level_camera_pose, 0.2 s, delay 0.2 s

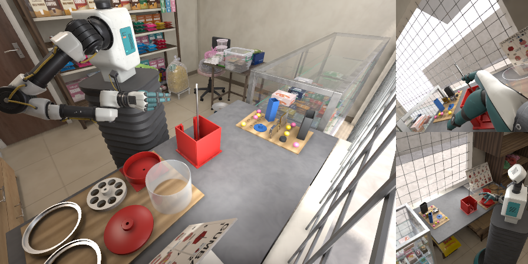R -159 335 692, 87 19 46, 50 -28 -82, 96, tips 15 -12 123, 23 106 124, 6 106 125, -10 40 66, -22 39 60. Base. Camera 584, -2 61 79, 100 3 0
R460584423587519546550472418096t500500500i500500500m500500500r500500500l500500500 B500500500

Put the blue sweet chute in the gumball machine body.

R461584424587519546550472418096l501499500 B542524578
